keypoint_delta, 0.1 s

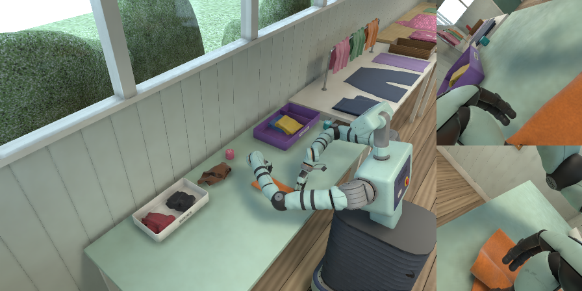R 378 1227 1231, -4 100 -4, -67 -5 -74, 35, tips 12 16 105, 18 63 105, 3 64 105. L 217 1228 1375, 3 100 4, -64 5 -77, 37, tips 12 -14 104, 18 -63 105, 4 -63 105. Base. Camera 1267, -3 59 80, 100 5 0

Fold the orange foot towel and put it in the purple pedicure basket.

R498479498504500504498500498t501497500i500502500m500502500 L499479498498501497504500504t500502500i500497500m500497500 B500500500
